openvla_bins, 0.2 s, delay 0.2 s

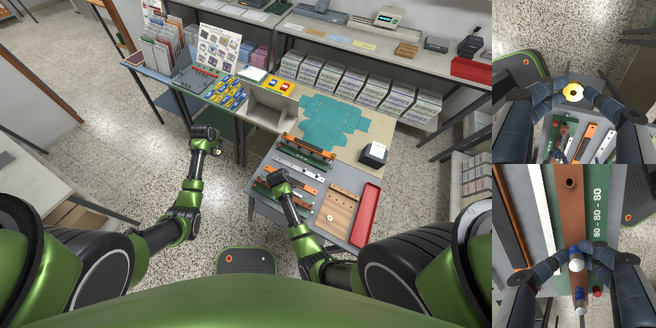R 168 125 955, 0 51 86, -52 74 -44, 10, tips 0 -14 146, 12 13 147, -12 12 147. L -150 -66 938, 0 50 86, 37 -80 47, 18, tips 0 20 145, 12 -15 147, -12 -17 146. Base. Camera 962, 0 -50 -87

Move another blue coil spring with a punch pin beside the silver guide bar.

128 120 116 128 128 128 0 128 128 128 128 127 127 128 127 128 128 128 128 128 128 128 6 128 128 128 128 128 128 128 128 128 128 128 128
